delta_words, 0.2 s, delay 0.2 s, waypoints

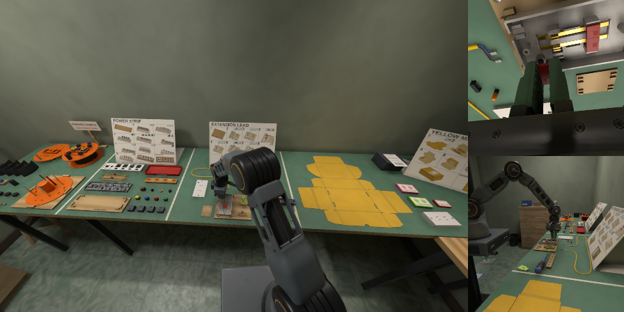R -64 690 486, 0 100 -1, -8 -1 -100, 11. Base. Camera 745, 0 66 76, 100 0 0

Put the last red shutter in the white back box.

R right 20 near 16 ccw 1 close 5 B500500500
